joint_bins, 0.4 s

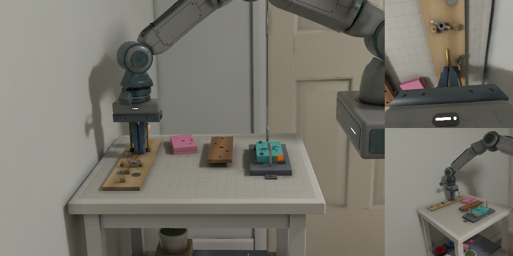R joints -3 60 23 68 -24 55 -59, 685 171 842, 1 0 -100, 100 -2 1, 3. Torso joints 524. Base. Camera 439 1438 1242, 9 -96 -26, -100 -8 -4

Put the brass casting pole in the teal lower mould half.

130 115 131 128 132 140 126 1 128 128 128 128
